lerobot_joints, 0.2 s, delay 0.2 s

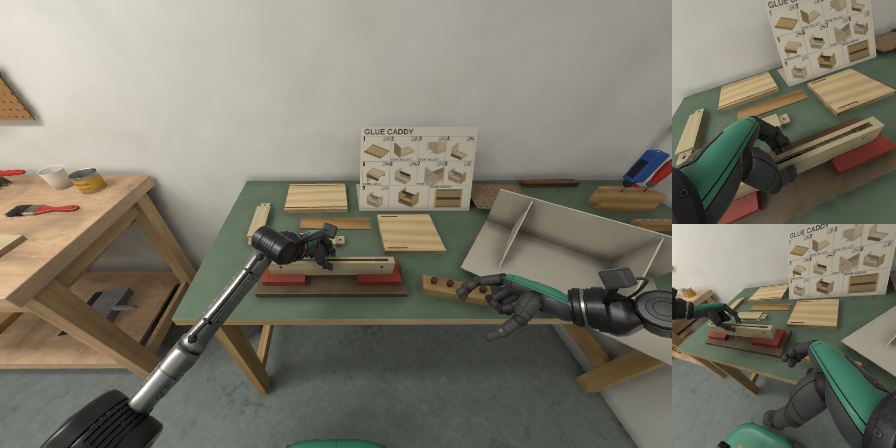R joints -37 50 30 122 99 -58 11, 333 -272 132, -15 74 -66, 99 9 -13, 78, tips 15 0 124, 23 94 125, 6 93 125, -10 41 66, -22 39 60. L joints 21 17 -31 104 21 -67 44, 506 18 77, 0 -42 -91, -100 1 -1, 18, tips 16 -29 124, 24 -62 125, 6 -62 125, -10 -43 56, -22 -41 51. Torso joints 343. Base. Head 0 39. Camera 102 0 559, 75 0 -66, 0 -100 0
{"right_j1.pos": -37.0, "right_j2.pos": 50.2, "right_j3.pos": 29.8, "right_j4.pos": 121.9, "right_j5.pos": 98.6, "right_j6.pos": -58.2, "right_j7.pos": 11.4, "right_grip.pos": 81, "right_thumb_x.pos": 15.2, "right_thumb_y.pos": 0.3, "right_thumb_z.pos": 124.2, "right_index_x.pos": 23.4, "right_index_y.pos": 93.8, "right_index_z.pos": 124.9, "right_middle_x.pos": 6.3, "right_middle_y.pos": 93.1, "right_middle_z.pos": 125.3, "right_ring_x.pos": -9.9, "right_ring_y.pos": 40.6, "right_ring_z.pos": 66.5, "right_little_x.pos": -21.5, "right_little_y.pos": 38.7, "right_little_z.pos": 59.8, "left_j1.pos": 21.4, "left_j2.pos": 17.0, "left_j3.pos": -31.4, "left_j4.pos": 104.0, "left_j5.pos": 20.6, "left_j6.pos": -67.0, "left_j7.pos": 44.3, "left_grip.pos": 19, "left_thumb_x.pos": 15.8, "left_thumb_y.pos": -28.8, "left_thumb_z.pos": 123.9, "left_index_x.pos": 24.4, "left_index_y.pos": -61.7, "left_index_z.pos": 125.2, "left_middle_x.pos": 5.8, "left_middle_y.pos": -61.9, "left_middle_z.pos": 124.8, "left_ring_x.pos": -10.0, "left_ring_y.pos": -42.9, "left_ring_z.pos": 55.9, "left_little_x.pos": -21.7, "left_little_y.pos": -41.4, "left_little_z.pos": 50.7, "t1.pos": 343.2, "forward.pos": 0.0, "left.pos": 0.0, "turn_left.pos": 0.0, "pan.pos": 0.1, "tilt.pos": 39.0}

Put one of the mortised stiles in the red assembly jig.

{"right_j1.pos": -37.1, "right_j2.pos": 50.2, "right_j3.pos": 29.9, "right_j4.pos": 121.9, "right_j5.pos": 98.6, "right_j6.pos": -58.2, "right_j7.pos": 11.4, "right_grip.pos": 81, "right_thumb_x.pos": 15.2, "right_thumb_y.pos": 0.2, "right_thumb_z.pos": 124.0, "right_index_x.pos": 23.4, "right_index_y.pos": 94.6, "right_index_z.pos": 125.0, "right_middle_x.pos": 6.1, "right_middle_y.pos": 92.6, "right_middle_z.pos": 125.1, "right_ring_x.pos": -9.9, "right_ring_y.pos": 40.6, "right_ring_z.pos": 66.5, "right_little_x.pos": -21.1, "right_little_y.pos": 39.2, "right_little_z.pos": 59.4, "left_j1.pos": 20.8, "left_j2.pos": 17.1, "left_j3.pos": -31.6, "left_j4.pos": 104.3, "left_j5.pos": 20.0, "left_j6.pos": -66.3, "left_j7.pos": 44.4, "left_grip.pos": 3, "left_thumb_x.pos": 16.5, "left_thumb_y.pos": -38.0, "left_thumb_z.pos": 121.8, "left_index_x.pos": 22.4, "left_index_y.pos": -55.7, "left_index_z.pos": 123.2, "left_middle_x.pos": 6.3, "left_middle_y.pos": -59.1, "left_middle_z.pos": 123.8, "left_ring_x.pos": -10.3, "left_ring_y.pos": -42.3, "left_ring_z.pos": 56.1, "left_little_x.pos": -21.3, "left_little_y.pos": -41.4, "left_little_z.pos": 50.6, "t1.pos": 343.3, "forward.pos": -0.2, "left.pos": 0.2, "turn_left.pos": 0.0, "pan.pos": 0.2, "tilt.pos": 39.0}
